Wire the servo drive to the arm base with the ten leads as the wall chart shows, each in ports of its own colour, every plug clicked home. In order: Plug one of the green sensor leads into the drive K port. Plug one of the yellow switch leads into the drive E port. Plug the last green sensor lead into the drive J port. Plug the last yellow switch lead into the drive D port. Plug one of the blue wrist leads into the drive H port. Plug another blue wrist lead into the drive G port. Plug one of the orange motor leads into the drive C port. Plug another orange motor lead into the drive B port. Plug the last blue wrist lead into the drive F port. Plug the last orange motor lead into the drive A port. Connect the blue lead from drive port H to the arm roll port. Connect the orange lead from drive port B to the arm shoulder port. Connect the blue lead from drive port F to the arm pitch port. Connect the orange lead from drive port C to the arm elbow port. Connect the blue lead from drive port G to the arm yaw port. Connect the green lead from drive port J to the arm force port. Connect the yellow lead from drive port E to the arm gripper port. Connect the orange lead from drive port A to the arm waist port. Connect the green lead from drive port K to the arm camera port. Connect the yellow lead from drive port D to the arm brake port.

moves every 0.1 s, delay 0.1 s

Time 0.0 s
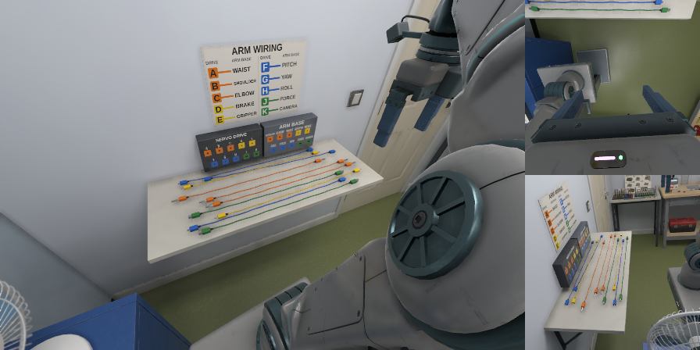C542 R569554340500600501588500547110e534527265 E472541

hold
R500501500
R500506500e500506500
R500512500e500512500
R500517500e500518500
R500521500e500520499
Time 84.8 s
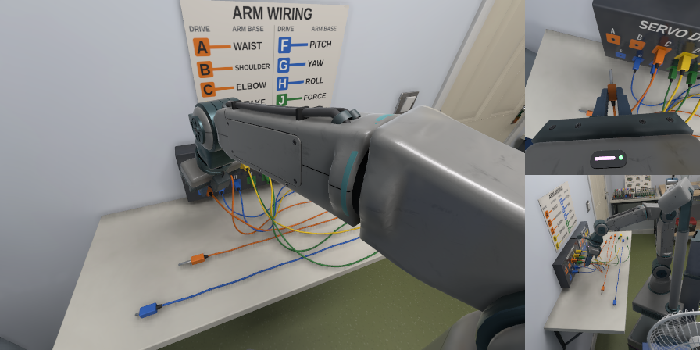C536 R470584353472587542583500556015e540527260 E506536

R501509528500520500500
R498506525500512500500
R496503518
R496501510
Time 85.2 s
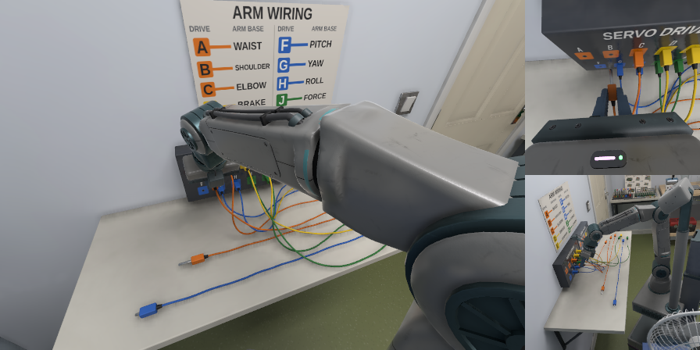C536 R470587362483587547594499535015e538527268 E506536

R497501507
hold
hold
hold
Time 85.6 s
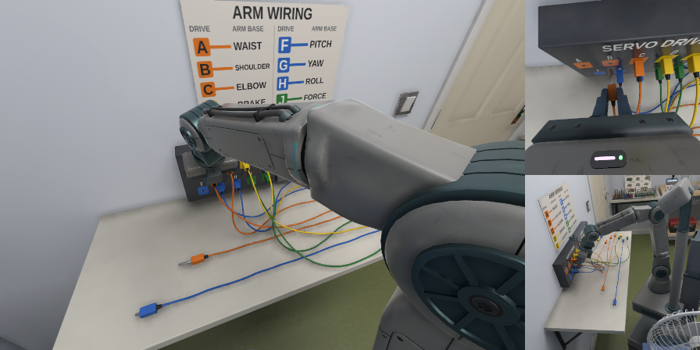C536 R469587365483586547594499534015e537527271 E506536

hold
hold
R499499502499500501500
R499499505499501502500
R498500507
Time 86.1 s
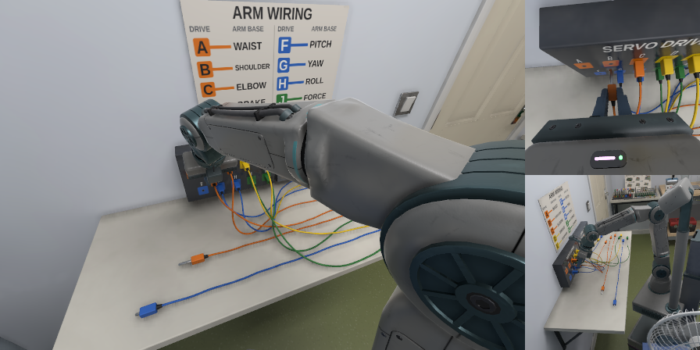C536 R469587366482587547594501534015e536528272 E506536

R497500508
R496500511
R495500513
R494499515
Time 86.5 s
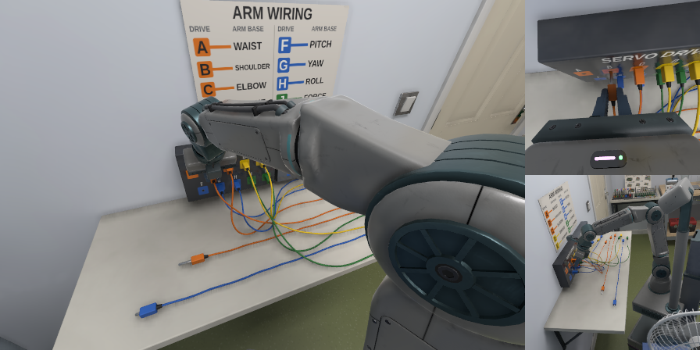C536 R467587371482587546594501533015e535528277 E506536

R494499515
R494500517
R494500518
R493500519
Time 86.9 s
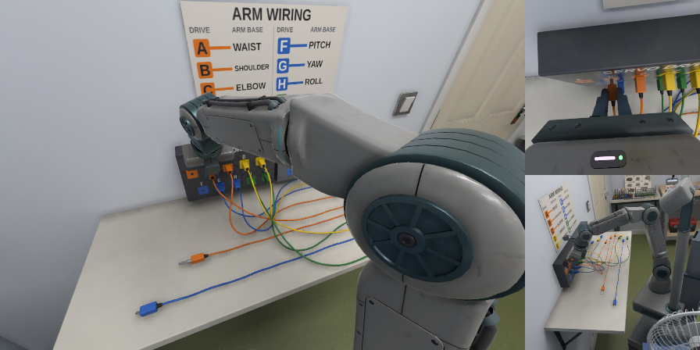C536 R466587374484588544594501533015e533530283 E506536

hold
hold
R497499508
R498499508503500502508
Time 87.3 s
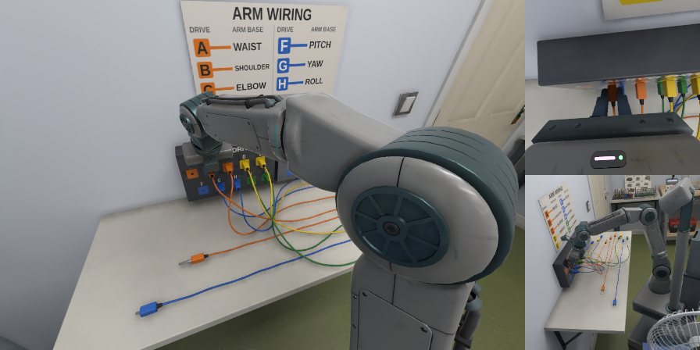C536 R465587376483588545594501533015e533530284 E506536

R499499504
R500500500502500501510
R501500498
R501498497
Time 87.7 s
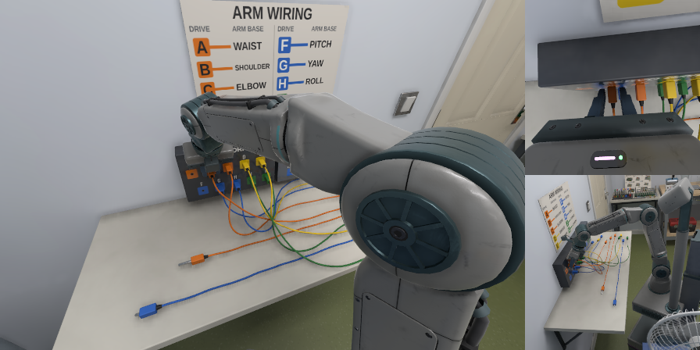C536 R465587375482587546594501534026e534529282 E506536

R502490494501499500500
R503481487501497500500
R500476473500490500500
R497477461500481500500
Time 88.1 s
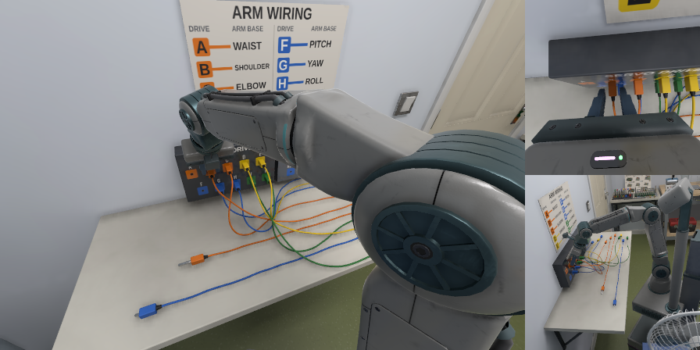C536 R466581370479586546592501539026e536528276 E506536

R494483454500475500500
R494489453500472500500
R492496454499471499500
R492500456499471499500
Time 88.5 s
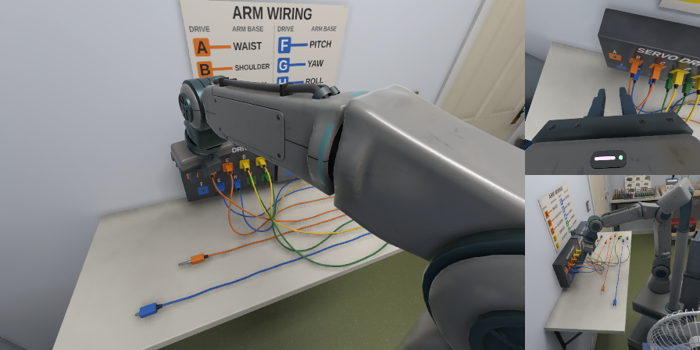C536 R463576351464586535570500571026e539527261 E506536

R492506455499470500500
R492511455500470500500
R492517455500470500500
R492523455500470500500
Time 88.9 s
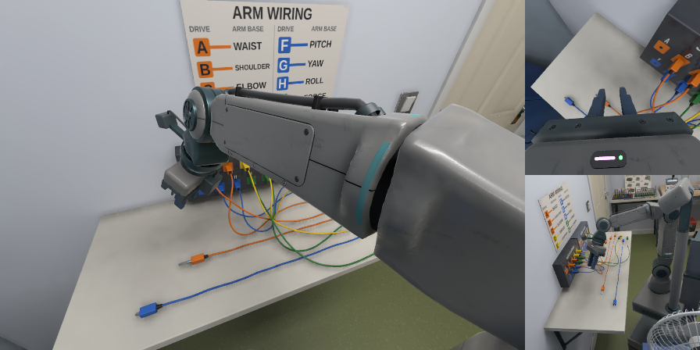C536 R460579334454586520540499592026e542527254 E506536

R492529455499470500500
R493534455500471499500
R491538455500471499500
R490539455500471500500
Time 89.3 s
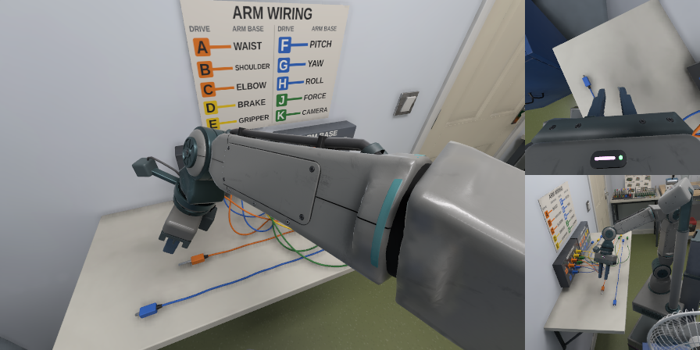C536 R456594313450587498493499600026e544527251 E506536

R489537462499475500500
R489533470499481500500
R490524481500489500500
R491515490
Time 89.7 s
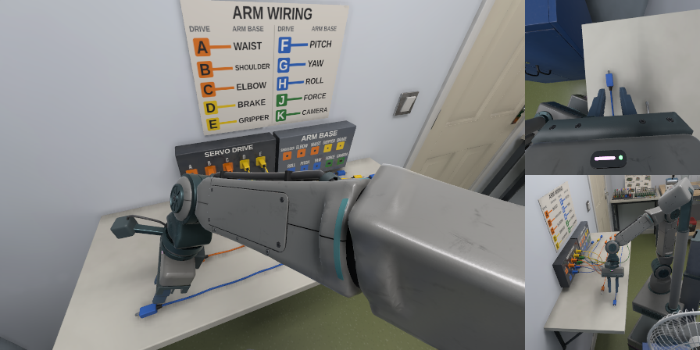C536 R452606301453587484467499594026e543527255 E506536

R493509495
R495505498
R498502500
hold
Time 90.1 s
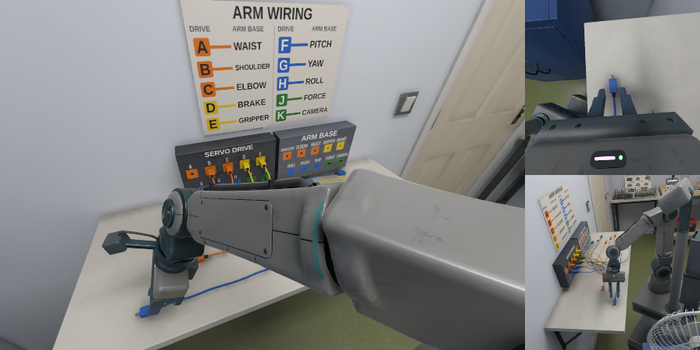C536 R449610299453587484465499594026e541527258 E506536

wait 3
R494504498499500500500
R489509497498501500500
R490514497
R496515498
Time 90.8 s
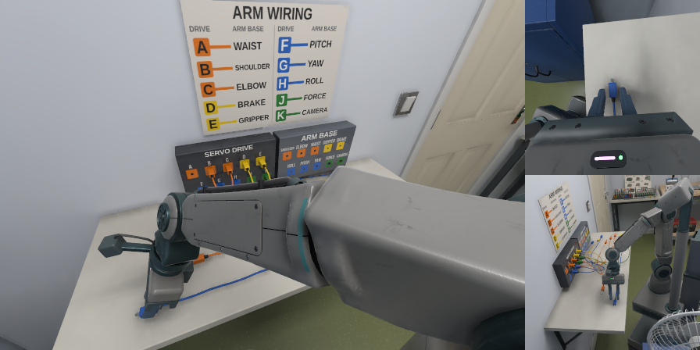C536 R446613298453587482466501594026e539527261 E506536

R499510499
hold
hold
R501500500500500500474
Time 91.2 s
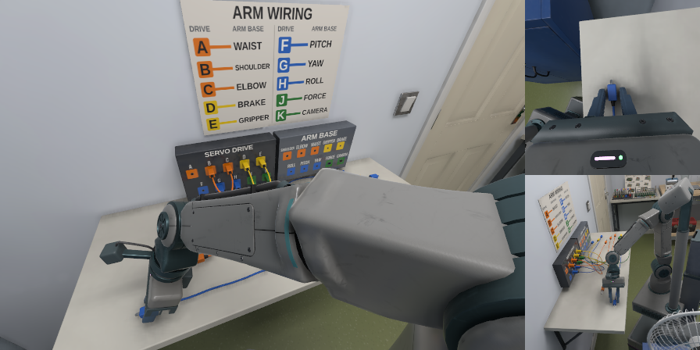C536 R446616298453587483466501594026e538527263 E506536

hold
R500500500
hold
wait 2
R500489500
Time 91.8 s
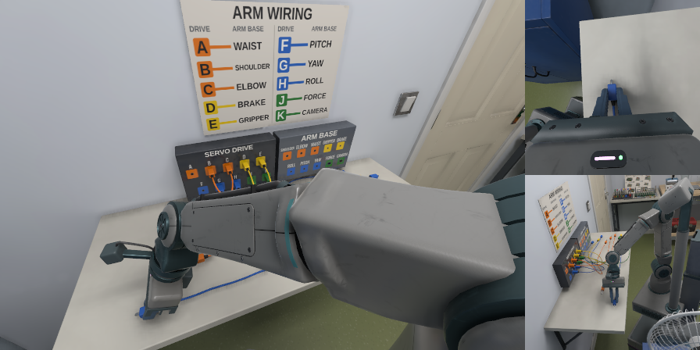C536 R446616298453587482466501594015e538527263 E506536

R501477502500502500500
R503467512501509500500
R506464524501517500500
R509470533500524500500
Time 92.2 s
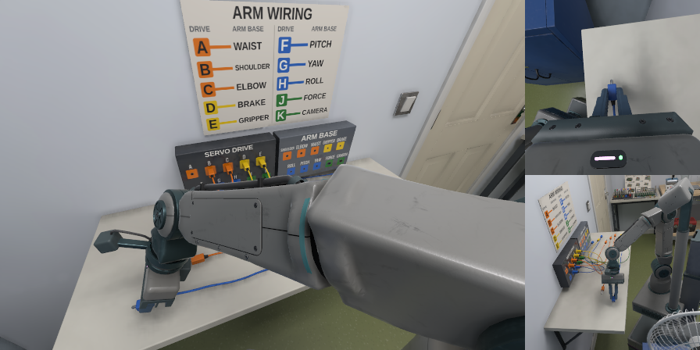C536 R446606301452587487474500597015e542527257 E506536

R510479537500528500500
R511487539501530500500
R511491539501530500500
R511494539501530500500
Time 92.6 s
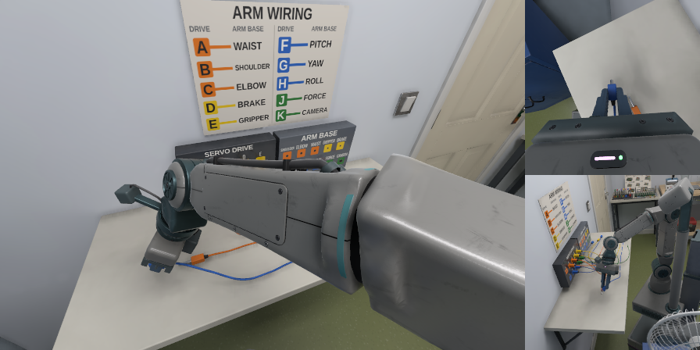C536 R450598314450587504509500600015e543527254 E506536

R511497539501529500500
R512500539501529500500
R512502539500530500500
R512505539500530500500
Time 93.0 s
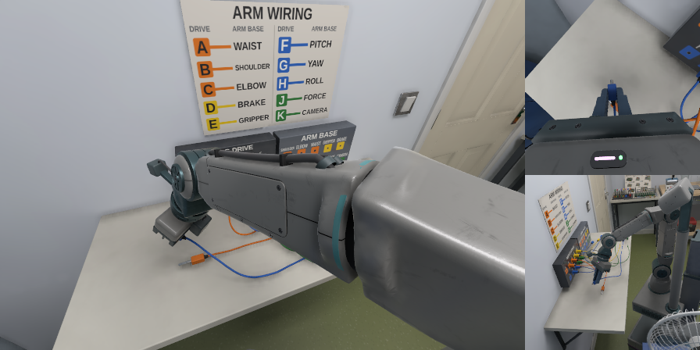C536 R456597333457586527553500585015e540527256 E506536

R511507539501530499500
R511508541501530499500
R509509544501529500500
R505509545500524501500
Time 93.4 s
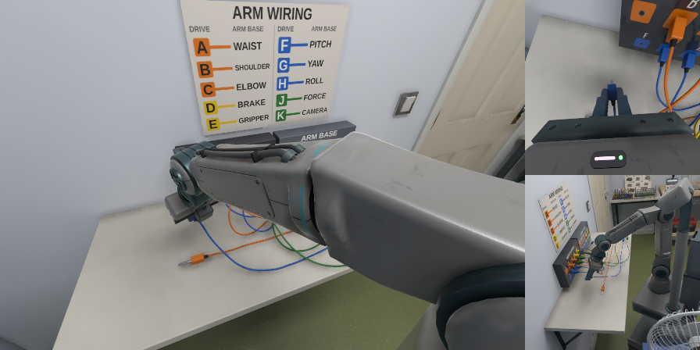C536 R460600350473587542584499555015e537527268 E506536

R501508541500518500500
R497506532501511500500
R496503520
R496501511
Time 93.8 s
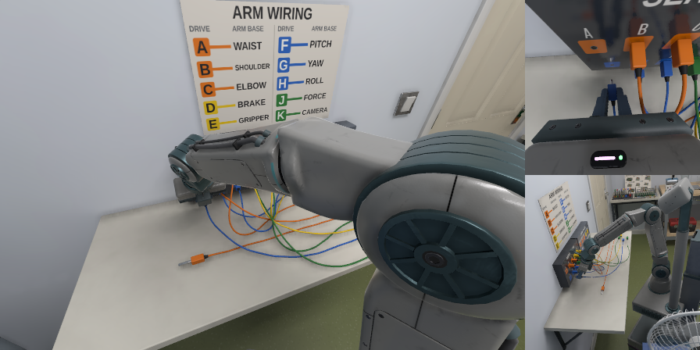C536 R460603365483587547594499535015e534529281 E506536

R498501507
hold
R500499501
hold
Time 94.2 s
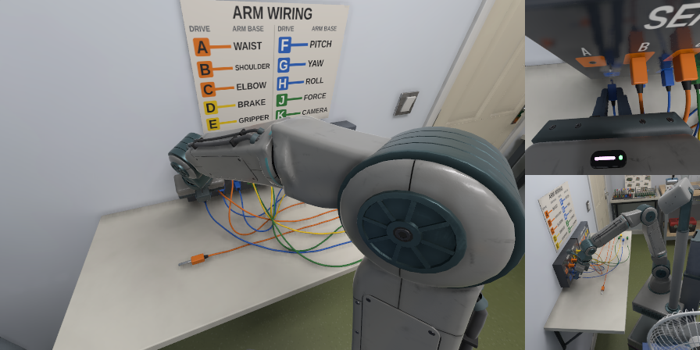C536 R459603368483586547594499535015e533530283 E506536

hold
hold
R500501501499501500500
R500502502498501501500
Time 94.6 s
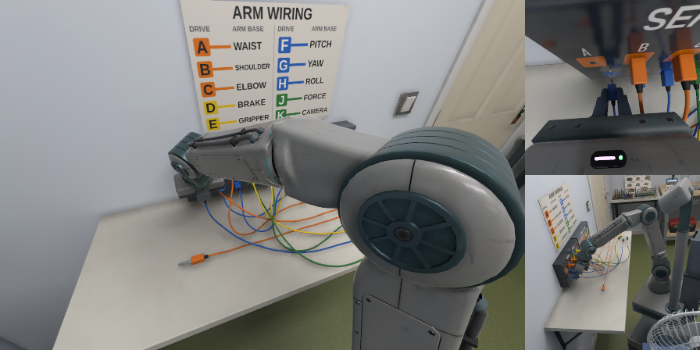C536 R459603368483587547594500534015e533530283 E506536

R499502503e497501502
R499501503e497501501
R498500503e497501503
R499500506
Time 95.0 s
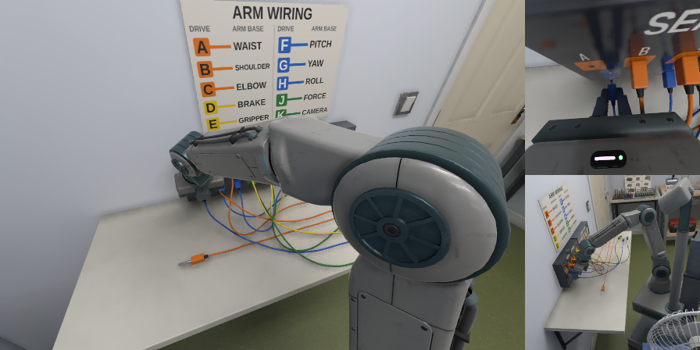C536 R459604369483587546594501534015e532530284 E506536

R498500509
R497500510
R495500511
R495500513
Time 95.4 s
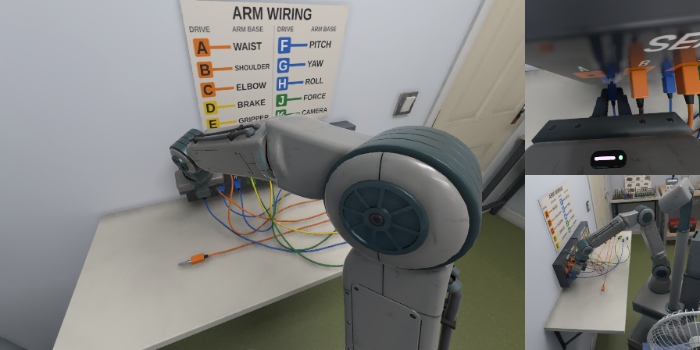C536 R458604372484588545594500534015e531531288 E506536

R495500512
hold
hold
R498500504502500501508
R499500500502500501511
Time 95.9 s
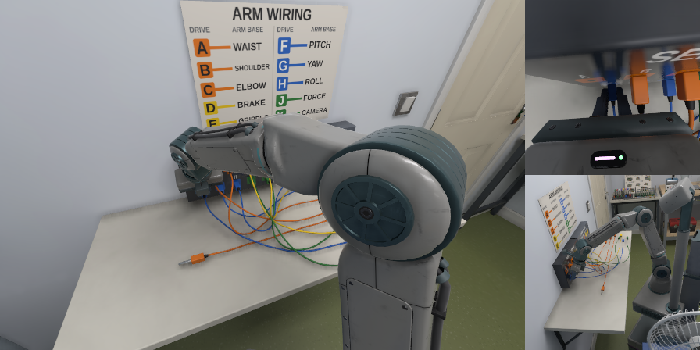C536 R458604373484588545594500533015e530532289 E506536

R500500499
R501498496
R502490493500499501500
R504482488500497500500
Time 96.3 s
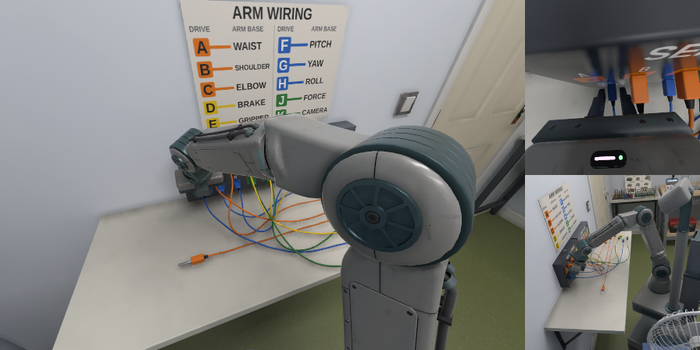C536 R458604372483587546594501533026e531531287 E506536

R509476475500490500500
R512477464500482500500
R514483457500475500500
R514490456500472500500
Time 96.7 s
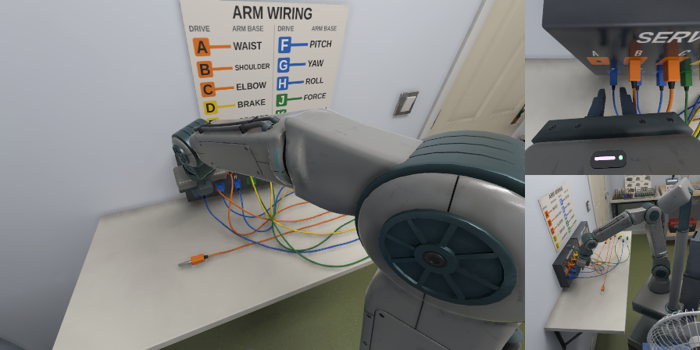C536 R462594360475587543587501550026e537527270 E506536

R513495458500471499500
R512497460499471500500
R511500465499470500500
R510503470499470500500
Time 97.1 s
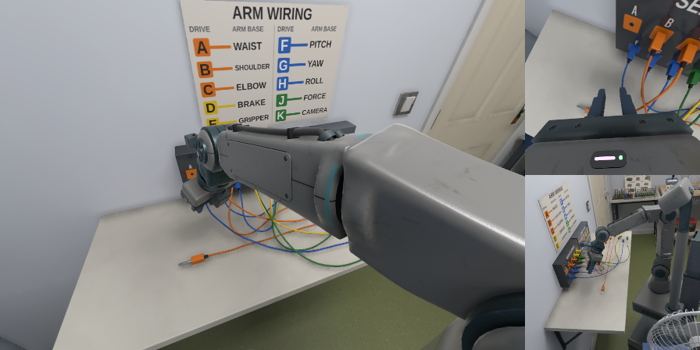C536 R467592345462587532563500577026e540527256 E506536

R508506475500470500500
R506509479500470500500
R504511484499470500500
R503513488499471500500
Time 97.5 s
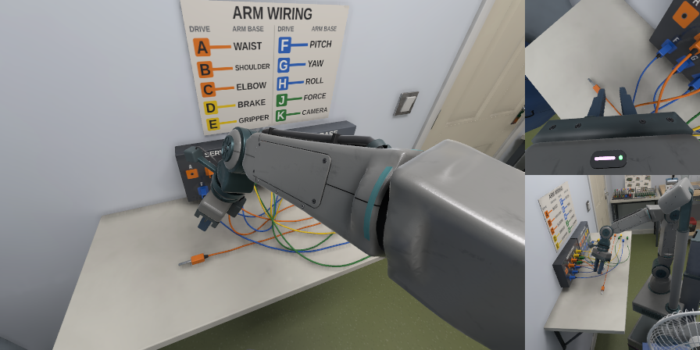C536 R470595333451587511520499598026e543527253 E506536

R501516491500471500500
R500518491500471500500
R496520492500474500500
R494520493500479500500
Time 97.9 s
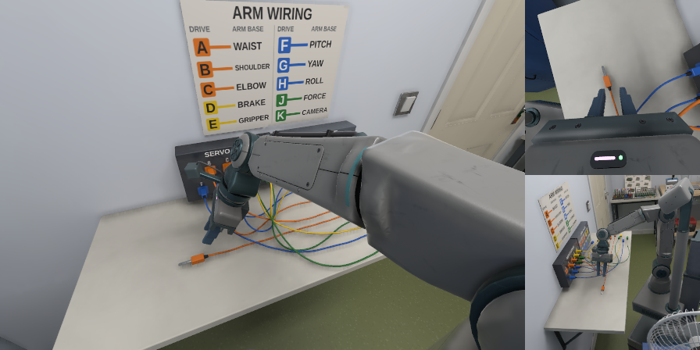C536 R470602329451587490479499598026e541527263 E506536

R492517493500487500500
R492514495499494500500
R493509497
R496506498500500500500
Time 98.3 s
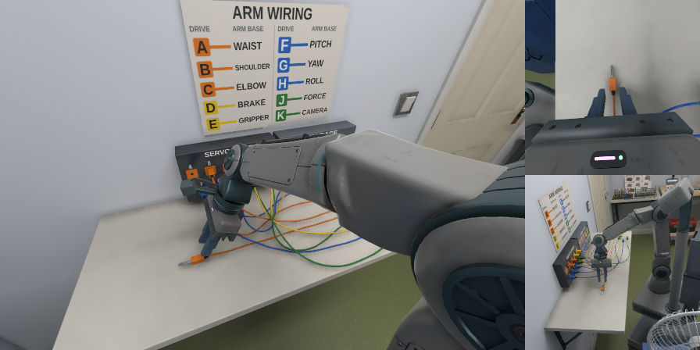C536 R467609327454587482463500593026e539527268 E506536

R498502499
hold
hold
R500500500
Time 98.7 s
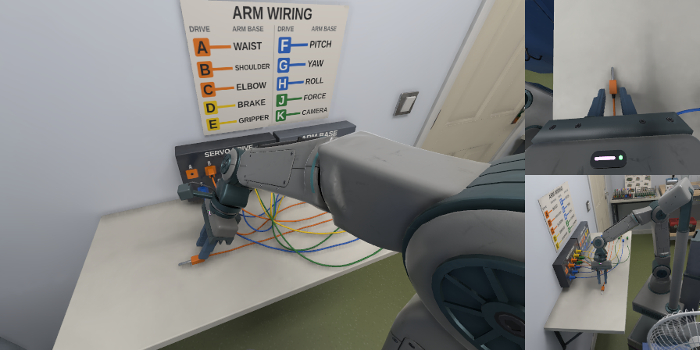C536 R466610327454587482463499593026e539527268 E506536

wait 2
R496505499500502500500
R492511498499503500500
R493515498
R496515498
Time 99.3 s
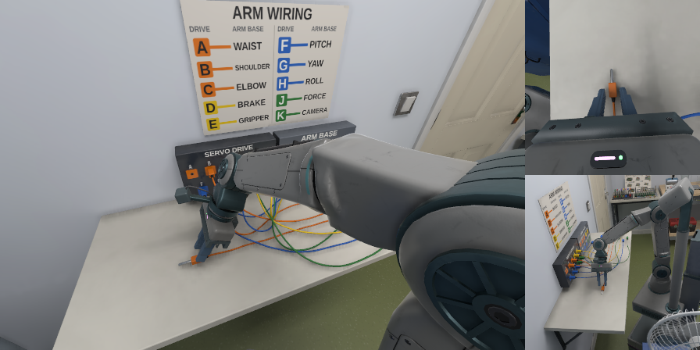C536 R464613326453587483466500594026e538527270 E506536

R499510499
hold
hold
R500500500500500500474
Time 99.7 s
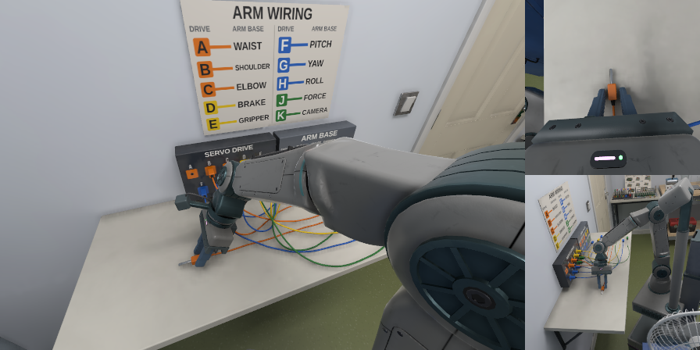C536 R463616326453587483466500594026e537527271 E506536

hold
hold
hold
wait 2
R500489500500501500500
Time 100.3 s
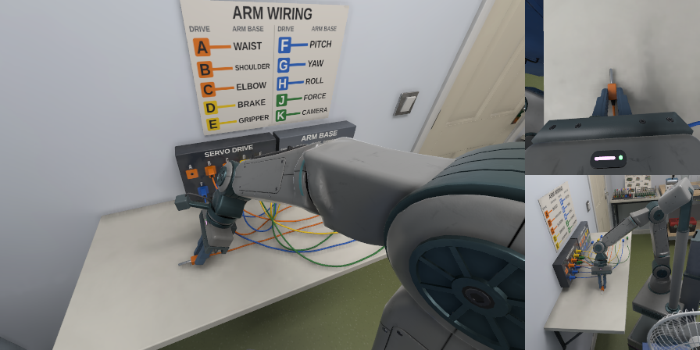C536 R463616326453587483466500594015e537527271 E506536

R500476501500502500500
R500461504501508500500
R499454508500516500500
R498454512500523500500
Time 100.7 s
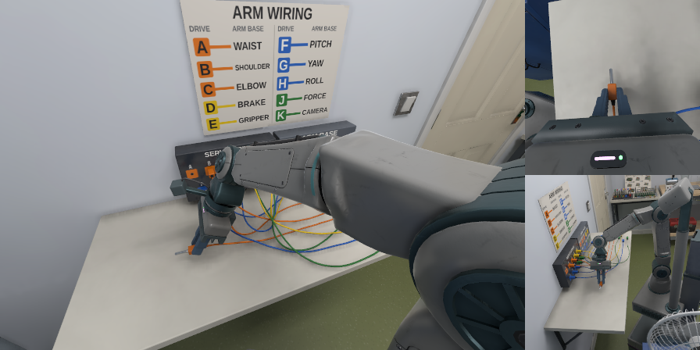C536 R463602328451587489477500597015e540527264 E506536

R497460515500527500500
R497466516501529500500
R497471516501530500500
R497477517501530500500
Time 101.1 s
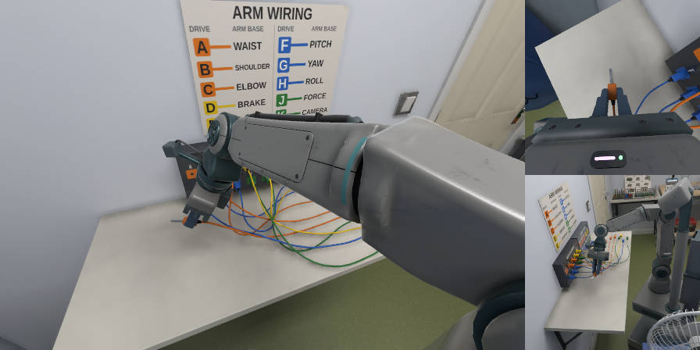C536 R462587334451587509518500598015e542527257 E506536

R497482517500529500500
R498488516500529500500
R499493516501530500500
R498499516501530500500
